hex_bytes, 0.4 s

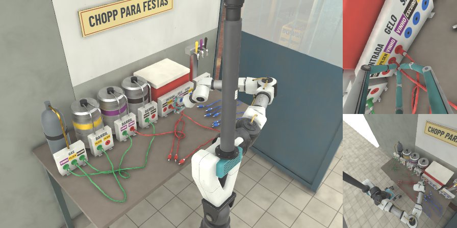R 36 1114 1515, -49 72 49, 51 69 -51, 11, tips 0 -16 197, 8 2 199, -10 3 199. Base. Camera 1973, 0 61 79, 100 -1 0

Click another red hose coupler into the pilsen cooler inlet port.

7FF7D484F888805859FFF80080080080080080080C80F7F5800800800
